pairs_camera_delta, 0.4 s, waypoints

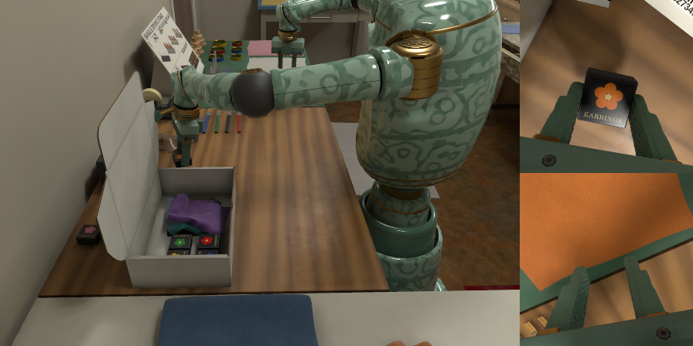R 100 -373 1480, 0 82 58, 98 12 -18, 35. L -212 -46 1105, -15 85 51, -36 -52 77, 44. Base. Camera 648, 0 -82 -57

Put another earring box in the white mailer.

R: position x=+0 y=+0 z=+0 | L: position x=+12 y=-41 z=-63 rotation rx=+0.1 ry=+1.9 rz=+1.5 grip=-2 | base forward=+0 left=+0 turn_left=+0.0
